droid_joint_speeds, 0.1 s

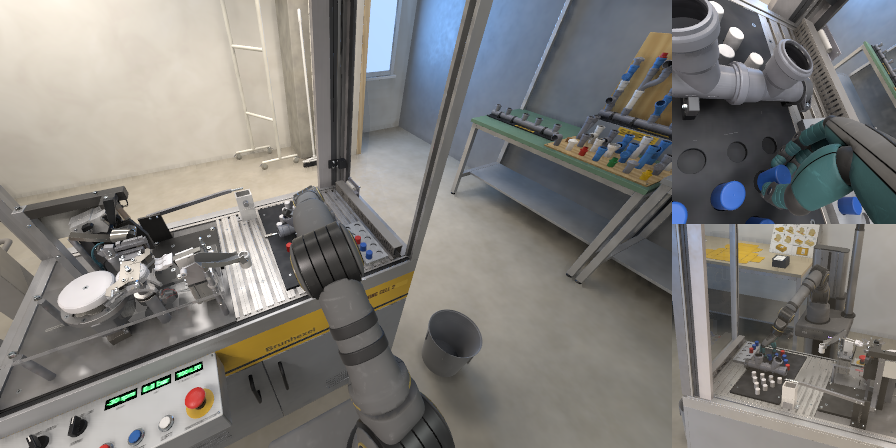R joints -12 40 -26 80 -7 44 53, 587 -104 28, -9 13 -99, 56 -81 -16, 15, tips 13 26 104, 18 54 105, 3 54 105. Torso joints 496. Base. Camera 17 122 619, 69 -33 -65, -43 -90 0

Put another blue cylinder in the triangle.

[-0.07, 0.03, -0.05, 0.05, -0.07, -0.08, 0.05, 1.00, 0.000, 0.000, 0.000, 0.000, 0.000, 0.000, 0.000, 0.000, 0.000, 0.000, 0.000, 0.000, 0.00]
